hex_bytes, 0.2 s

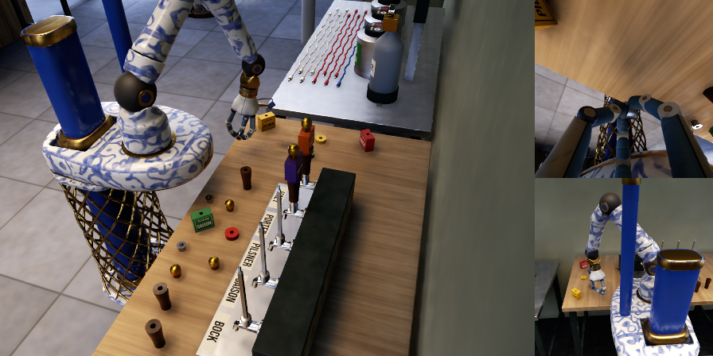R -127 870 1236, -23 97 -11, -23 -16 -96, 10, tips 0 -3 144, 16 7 146, -17 8 145. Base. Camera 941, -3 66 75, 100 4 0

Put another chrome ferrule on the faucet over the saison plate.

8218267F0784780658FFF800800800800800800800800800800800800
